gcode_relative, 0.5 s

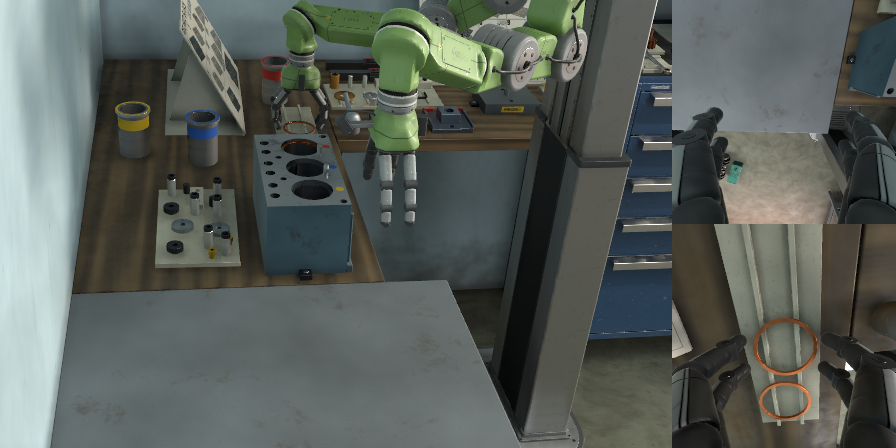R 447 -340 38, 0 0 -100, -100 7 0, 79, tips 18 -48 147, 18 48 147, -18 47 147, -18 -48 147. L 417 480 292, 0 0 -100, 0 -100 0, 126, tips 18 74 147, 18 -74 147, -18 -74 147, -18 74 147. Base. Camera 745 1770 1017, -16 -85 -51, -99 15 6

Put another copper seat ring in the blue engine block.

T1 G91 G1 X0.2 Y-0.2 Z-11.9 A0.0 B0.0 C0.0 S79.1
